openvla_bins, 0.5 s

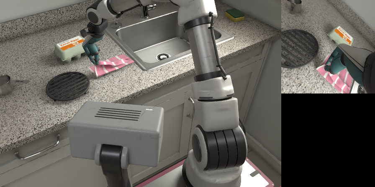R -191 -134 1114, 22 85 48, -68 -22 70, 0, tips 15 38 123, 17 54 124, 6 45 63, -10 43 56. Camera 1625, -4 -74 -68

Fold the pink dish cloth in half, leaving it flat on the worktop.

116 127 144 119 152 134 0 128 129 128 129 127 128 128 128 128 128 128 128
